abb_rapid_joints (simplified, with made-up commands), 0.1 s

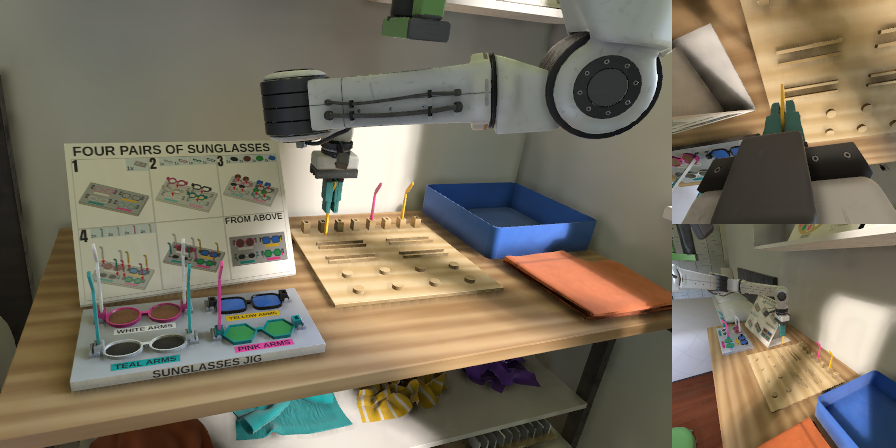R joints -65 79 95 83 -79 -82 -27, 824 180 138, 3 0 -100, 12 -99 0, 8. Torso joints 457. Base. Camera -172 419 508, 90 -23 -37, -21 -97 9
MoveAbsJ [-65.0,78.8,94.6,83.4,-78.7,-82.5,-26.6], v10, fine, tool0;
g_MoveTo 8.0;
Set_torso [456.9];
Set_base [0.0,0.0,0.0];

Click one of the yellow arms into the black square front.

MoveAbsJ [-71.8,78.4,96.2,94.9,-77.5,-83.6,-31.9], v500, fine, tool0;
g_MoveTo 0.0;
